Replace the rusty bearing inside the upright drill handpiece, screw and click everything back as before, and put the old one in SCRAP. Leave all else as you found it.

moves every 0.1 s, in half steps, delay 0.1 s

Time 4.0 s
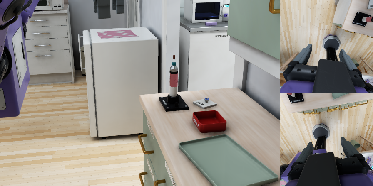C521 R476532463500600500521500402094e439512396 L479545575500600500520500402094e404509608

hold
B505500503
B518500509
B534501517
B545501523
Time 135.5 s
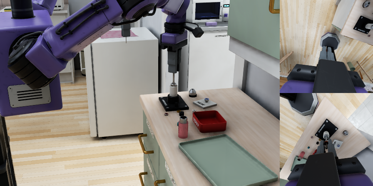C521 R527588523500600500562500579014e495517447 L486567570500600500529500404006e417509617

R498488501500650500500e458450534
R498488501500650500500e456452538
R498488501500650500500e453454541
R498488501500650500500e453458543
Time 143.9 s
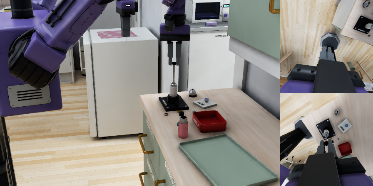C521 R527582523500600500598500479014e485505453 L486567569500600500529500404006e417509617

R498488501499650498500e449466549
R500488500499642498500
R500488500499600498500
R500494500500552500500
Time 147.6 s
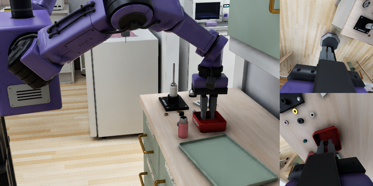C521 R549613480500600500600500502014e494521427 L486567570500600500529500404006e417509617

R500530500
R500520500
R500510500
hold
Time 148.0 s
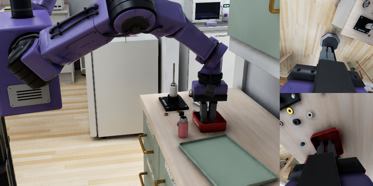C521 R549617480500600500600500501014e495523428 L486567570500600500529500404006e417509617

hold
hold
R500500500500500500510
hold
hold
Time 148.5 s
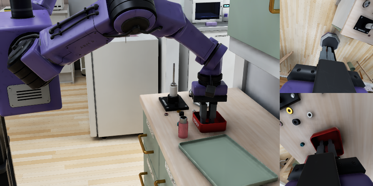C521 R549618480500600500600500501024e495523428 L486567570500600500529500404006e417509617

hold
R500492500
R500480500
R498460501
R498442501500504500500
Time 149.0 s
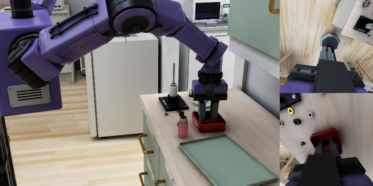C521 R549616480500600500600500502024e495523428 L486567570500600500529500404006e417509617

R498430511500520500503
R496428525500546500500
R495438544502578499500e483456543
R494454562503606500500e485456566
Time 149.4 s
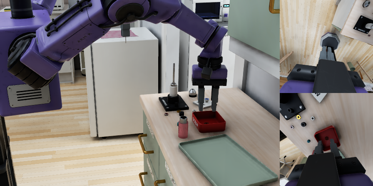C521 R548604483500600500599500485027e492517429 L486567569500600500529500404006e417509617

R495476584504624499500e489460591
R500496600503632498500e491468614
R506510608502636496500e495484629
R516516611502636496500
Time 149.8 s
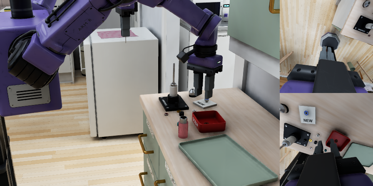C521 R548600497502600501564500423027e490510443 L485567569500600500529500404006e417509617

R525522606504636495500
R532526596502636493500
R533530577501628494500
R531530562499616496500
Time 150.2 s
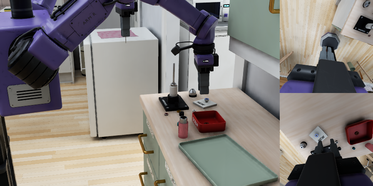C521 R552604515505600499487499401027e489512467 L486567570500600500529500404006e417509617

R525526544500590497500
R515524526500558497500
R507518512500530497500
R502510503502514499500
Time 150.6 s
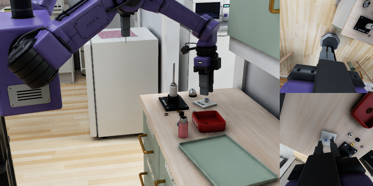C521 R556609522505600495441499419027e489521480 L486567570500600500529500404006e417509617

hold
R502500499
hold
hold
R500506500
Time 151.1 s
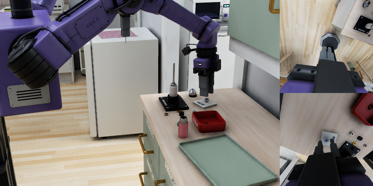C521 R556610523505600496438500422027e489522481 L486567570500600500529500404006e417509617

R500512497500498500496
R500518497
R500522497
R502526499
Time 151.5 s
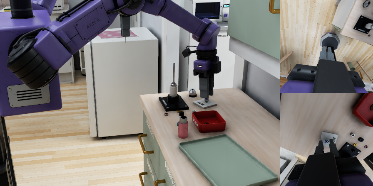C521 R556612522505600496438500421023e489522481 L485567570500600500529500404006e417509617

R502526499
R500520500
R500516500
hold
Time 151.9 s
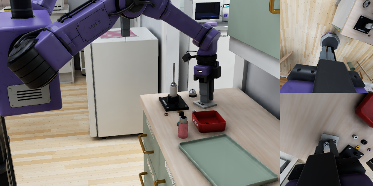C521 R556616522505600496439500421023e490524482 L486567570500600500529500404006e417509617

R500504500500502500477
hold
hold
hold
